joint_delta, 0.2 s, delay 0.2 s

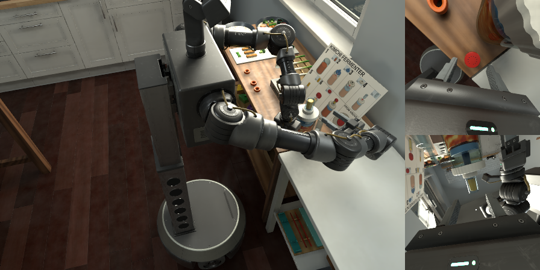R joints 73 23 -94 45 -51 86 21, 582 -112 215, -34 94 -1, -94 -34 0, 60. L joints 91 -15 -121 90 -66 -5 -130, 440 -37 61, 13 10 -99, 57 -83 -1, 68. Torso joints 788. Base. Camera -103 -843 1099, 12 66 -74, 97 -24 -5

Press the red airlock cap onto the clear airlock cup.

R501502503503497498500500 L476503504485493481486500 T498 B500500500
